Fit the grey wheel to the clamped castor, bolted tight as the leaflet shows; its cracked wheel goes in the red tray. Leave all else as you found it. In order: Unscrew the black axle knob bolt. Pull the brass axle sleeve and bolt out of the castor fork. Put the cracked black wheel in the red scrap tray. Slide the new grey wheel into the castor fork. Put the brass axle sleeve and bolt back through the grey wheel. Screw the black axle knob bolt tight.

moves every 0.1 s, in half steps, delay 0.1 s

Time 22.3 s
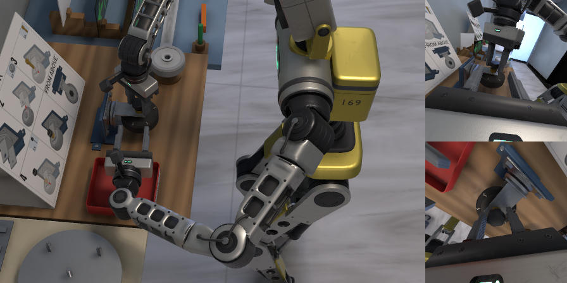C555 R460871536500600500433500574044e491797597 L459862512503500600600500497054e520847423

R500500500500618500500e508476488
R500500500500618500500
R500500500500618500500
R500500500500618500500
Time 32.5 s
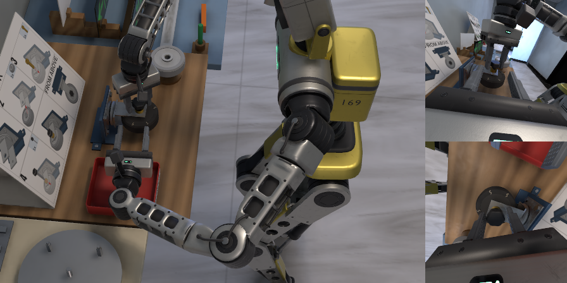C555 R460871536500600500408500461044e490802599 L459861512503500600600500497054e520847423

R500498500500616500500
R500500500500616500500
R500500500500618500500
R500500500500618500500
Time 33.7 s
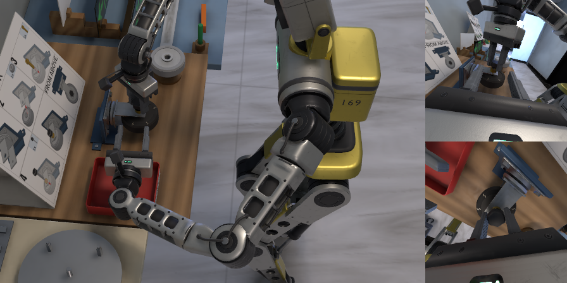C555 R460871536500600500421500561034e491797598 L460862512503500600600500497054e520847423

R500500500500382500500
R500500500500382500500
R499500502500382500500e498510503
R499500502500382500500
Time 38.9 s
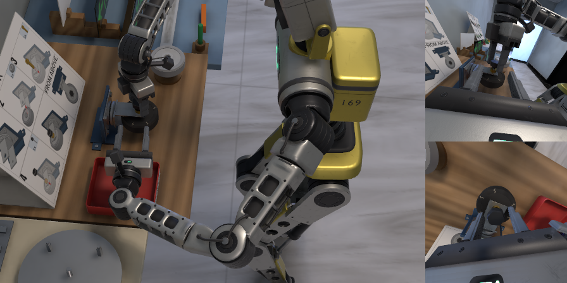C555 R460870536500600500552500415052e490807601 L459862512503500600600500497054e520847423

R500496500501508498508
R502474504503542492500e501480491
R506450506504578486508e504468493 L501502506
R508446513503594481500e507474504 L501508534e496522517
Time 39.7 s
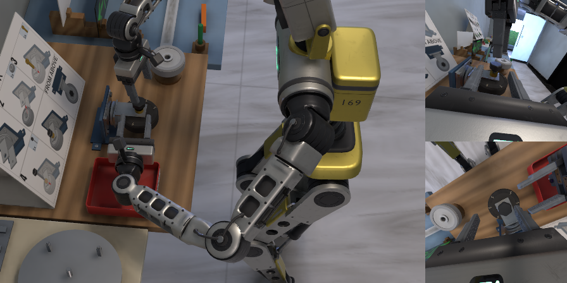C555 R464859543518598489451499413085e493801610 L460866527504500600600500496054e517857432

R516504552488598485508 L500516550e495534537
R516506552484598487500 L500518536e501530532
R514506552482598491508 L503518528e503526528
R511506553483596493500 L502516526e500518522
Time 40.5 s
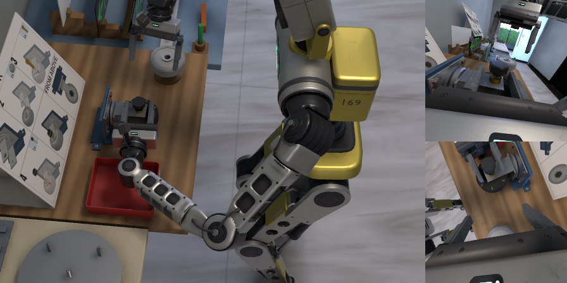C555 R469861566484588456406499533110e517803647 L461871540503500600600500497054e516865442

R501500510497518501500 L498500499500500500460
L498500499500500500490
R500500500501500498500 L498500499500500500490
R500500500 L500500500500500500490
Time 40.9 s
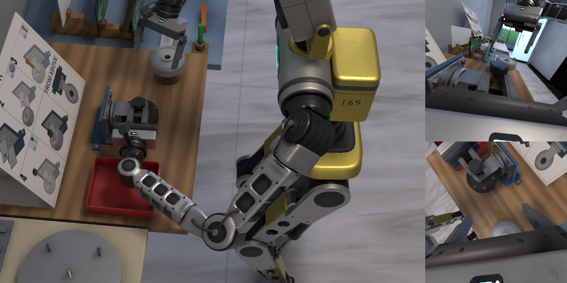C555 R469861568476586456412500548110e523804651 L461871540503500600600500497023e516865442

hold
hold
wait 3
L500492500
L500482500
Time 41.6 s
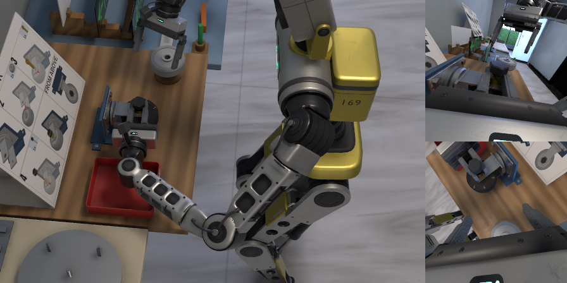C555 R469861568476587456412500548110e523804651 L461871540504500600600500496023e516865442

L498466499
L500454500
L500448500
L498450499
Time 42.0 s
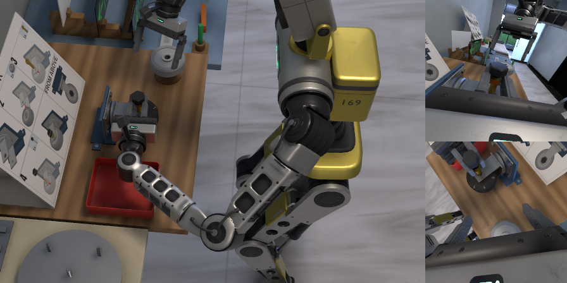C555 R469861568476587456412500548110e523804651 L461863540504500600600500496023e515863440

L498468499
hold
hold
L502500501
L502496497
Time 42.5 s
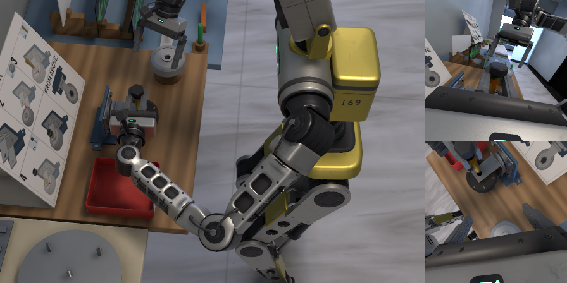C555 R469861568476587456412500548110e523804651 L460858539503500600600500497023e514860439

L500482478
R497500493500504500500 L497470457500498500500
R485504461500524500500 L495476432500496500500
R472508426500546500500 L492488411500494500500e536494459
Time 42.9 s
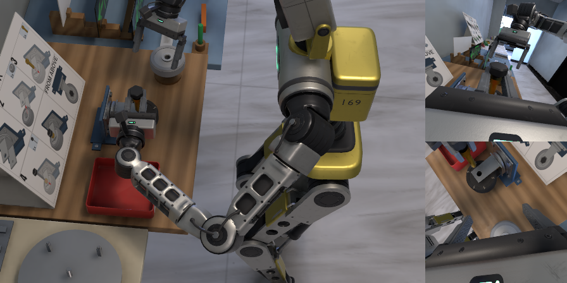C555 R469861568476587456413500549110e522804651 L460854535503500600600500497023e515858435

R467510409500556500500 L489496401500492500500e543498461
R467510409500558500500 L489496404500492500500e543500468
R472516419500558500500 L491494405502492501500e538498472
R477526430500560500500 L491496405502492501500e537500477
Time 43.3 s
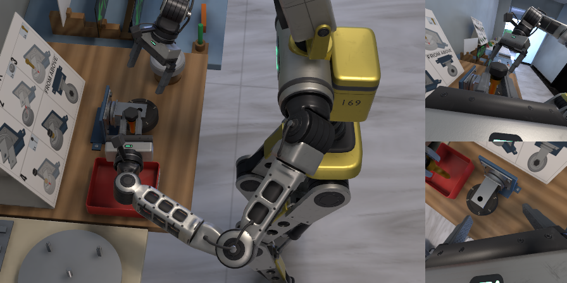C555 R462863550461587469438500578110e506797633 L458852514497500600600500503023e524857427

R485536440499560502500 L491496405500492500500e532500480
R493538452499554502500 L491494405500492500500e527500484
R498524474500532500500 L491494405500492500500e523496484
R500508493500512500500 L491494405500492500500e518496488
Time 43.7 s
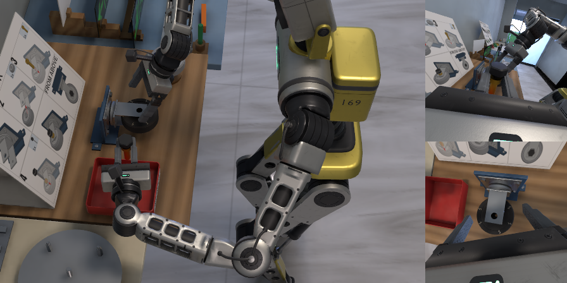C555 R459870536451587488476500597110e494798610 L456851493490500600600500510023e532857422

L490494407500492500500e510496492
L491496412500494500500
L493498445500496500500
L497498483
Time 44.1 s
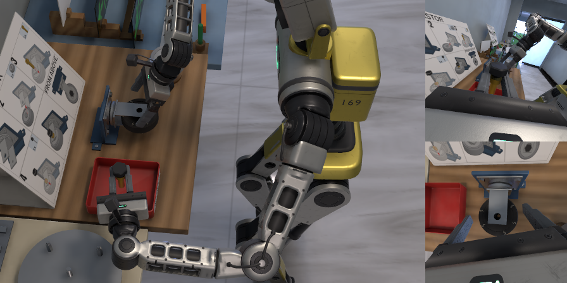C555 R459871535451587491482500598110e493798607 L454850472485500599599500515023e535855419

hold
hold
hold
hold
R498530499
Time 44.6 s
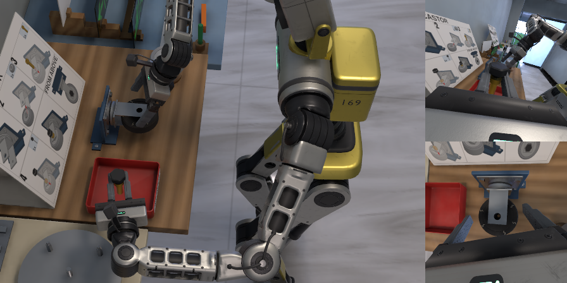C555 R459871535451587491481500598110e493798608 L454850470484500599599500516023e535854419

R498558499
R500560500
R500544500
R500524500
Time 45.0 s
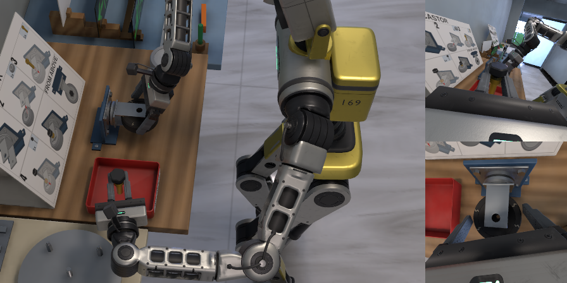C555 R458880535451587491481500598110e491804606 L454850470484500599599500516023e535854419

R500508500
hold
hold
R500500500500500500460
hold
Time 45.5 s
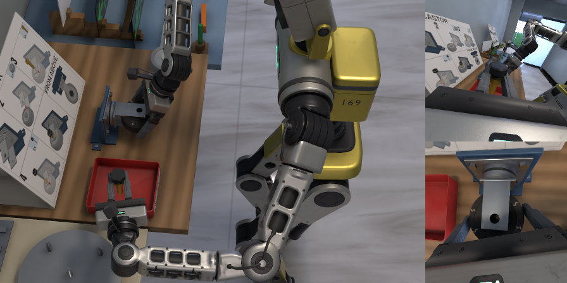C555 R458884535451587491481500598110e491806606 L454850470484500599599500516023e535854419

hold
hold
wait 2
R523498498e501492496
R547498498e501490498
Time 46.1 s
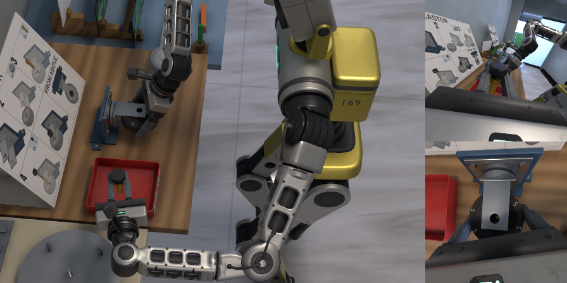C555 R458884535451587491481500598099e491806606 L454850470484500599599500516023e535854419

R565498495e499494497
R575498492500498500500e498496489
R568492480500496500500e497494476
R554482466500492500500
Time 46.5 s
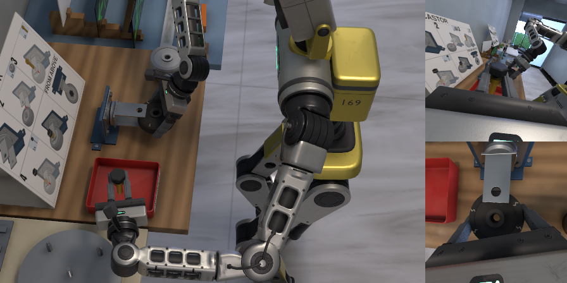C555 R471884534451587490481500598099e490805604 L454850470484500599599500516023e535854419

R525470440500486500500
R497462417500480500500
R476470410500478500500
R462484412498476499500e498500448
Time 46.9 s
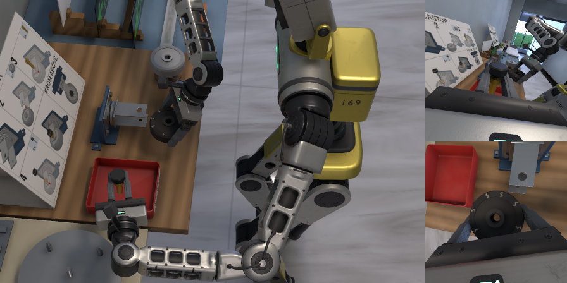C555 R478878522452587486471500596099e490803595 L454850470484500599599500516023e535855419

R450500416498476499500e498512448
R440510420499476502500e498522448
R438516420499476502500e500530450
R435516421499478502500e503536442
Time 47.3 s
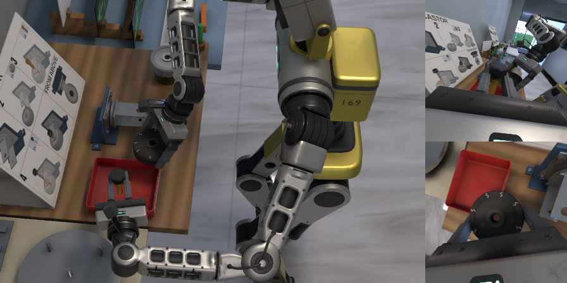C555 R467877503456587478454500589099e489805583 L454850470484500599599500516023e535854419

R435516421497478501500e505542441
R440516427497478501500e510540442
R462510456499486502500
hold
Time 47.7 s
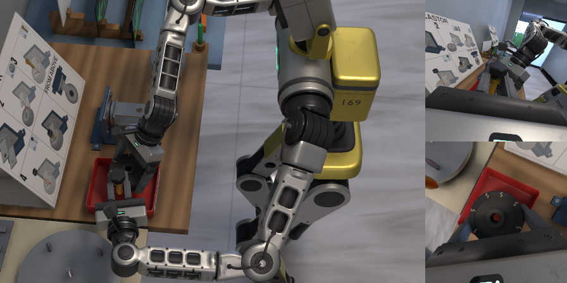C555 R454881486461587470440501580099e491814570 L454850470484500599599500516023e535855419

hold
hold
hold
hold
hold
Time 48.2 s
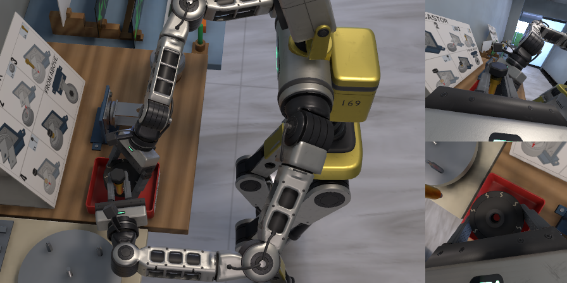C555 R452882484461587469438500579099e491815568 L454850470484500599599500516023e535855419

R496528502
R493556503
R496558502
R500540500
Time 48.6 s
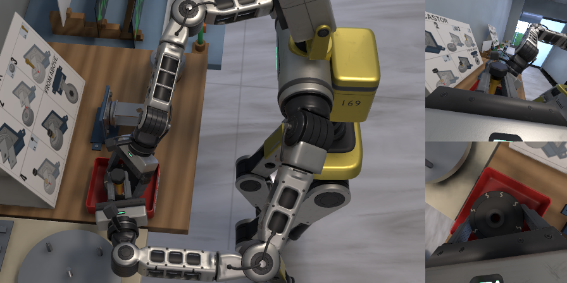C555 R451890484461587469439500579099e491819567 L454850470484500599599500516023e535855419

R502520501
hold
hold
hold
R500500500500500500511
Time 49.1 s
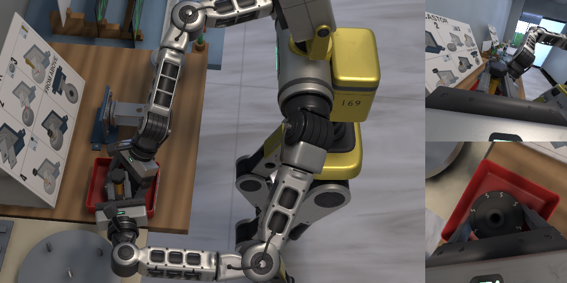C555 R451894484461587469438500579099e492822567 L454850470484500599599500516023e535855419

hold
hold
hold
R500496500
R500468500
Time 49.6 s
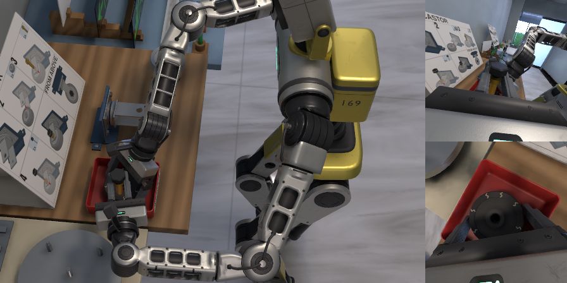C555 R451894484461587469438500579110e492822567 L454850470484500599599500516023e535855419

R500434500
R501410503500506500500
R502404508500510500500
R507420526500512500500
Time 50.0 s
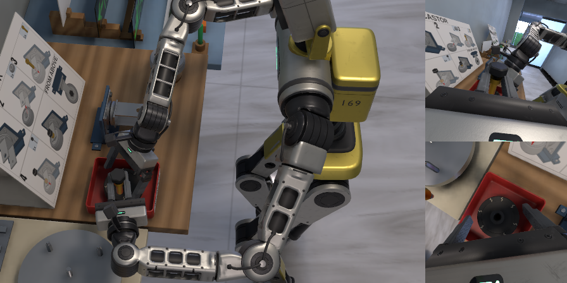C555 R451881485460586470440500580110e491815569 L454850470484500599599500516023e535855419

R513444549500512500500
R520470575501512498500
R526488594501512498500
R530498604500512500500e500470591
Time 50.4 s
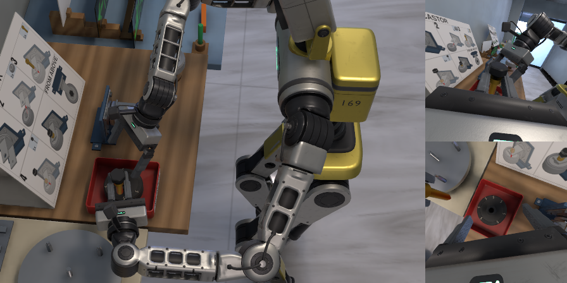C555 R454868495457586473447500585110e490805579 L454850470484500599599500516023e535855419

R529502605500512500500e505474590
R530502606501512498500e511480589
R530504606501512498500e517486590
R530504606501512498500e524488590
